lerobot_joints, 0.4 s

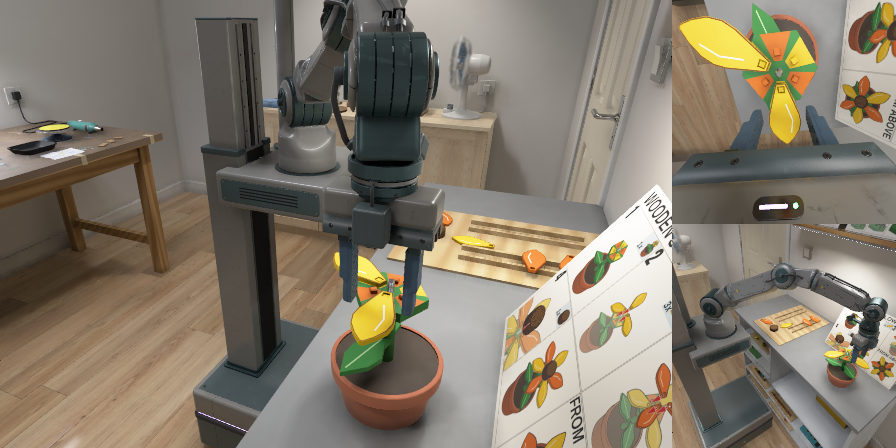R joints 46 59 -29 48 25 77 22, 438 -577 194, 1 -2 -100, 100 0 1, 54. Torso joints 539. Base. Camera 554 -963 460, -36 84 -41, 92 40 0
{"j1.pos": 45.6, "j2.pos": 58.9, "j3.pos": -29.2, "j4.pos": 48.0, "j5.pos": 25.5, "j6.pos": 76.9, "j7.pos": 22.4, "grip.pos": 49, "t1.pos": 538.9, "forward.pos": 0.0, "left.pos": 0.0, "turn_left.pos": 0.0}

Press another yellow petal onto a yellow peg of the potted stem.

{"j1.pos": 43.1, "j2.pos": 55.4, "j3.pos": -28.8, "j4.pos": 56.3, "j5.pos": 25.3, "j6.pos": 73.7, "j7.pos": 21.1, "grip.pos": 3, "t1.pos": 538.8, "forward.pos": 0.0, "left.pos": 0.0, "turn_left.pos": 0.0}
